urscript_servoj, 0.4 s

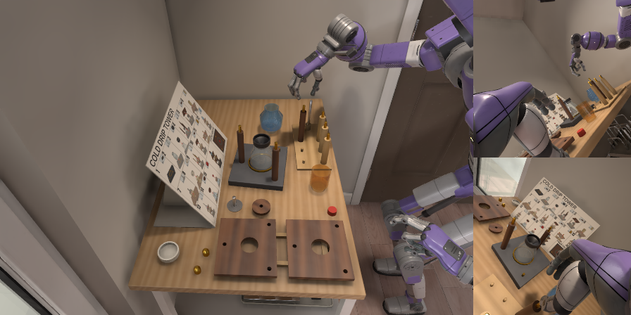R joints 84 44 -30 122 56 -101 34, 511 -175 231, 0 0 -100, 96 27 0, 36, tips 15 21 124, 24 72 125, 6 73 125, -10 40 66. L joints -15 19 43 121 129 -65 -88, 294 283 96, 58 -53 -62, -46 42 -78, 73, tips 15 -3 125, 24 -91 126, 6 -90 125, -10 -40 66. Torso joints 362. Base. Camera 644 781 827, 9 -73 -68, -100 -7 -5
servoj([1.4685, 0.7689, -0.5196, 2.1290, 0.9750, -1.7549, 0.5918]) # right
rq_move(159) # right
set_thumb([0.015, 0.021, 0.124]) # right
set_index([0.024, 0.072, 0.125]) # right
set_middle([0.006, 0.073, 0.125]) # right
set_ring([-0.010, 0.040, 0.066]) # right
servoj([-0.2661, 0.3371, 0.7502, 2.1204, 2.2548, -1.1275, -1.5342]) # left
rq_move(62) # left
set_thumb([0.015, -0.003, 0.125]) # left
set_index([0.024, -0.091, 0.126]) # left
set_middle([0.006, -0.090, 0.125]) # left
set_ring([-0.010, -0.040, 0.066]) # left
set_torso([0.362])
set_base([0.000, 0.000, 0.0000])

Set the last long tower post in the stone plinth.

servoj([1.4045, 0.8168, -0.5033, 2.1560, 0.9267, -1.7406, 0.6460]) # right
set_ring([-0.010, 0.041, 0.065]) # right
rq_move(61) # left
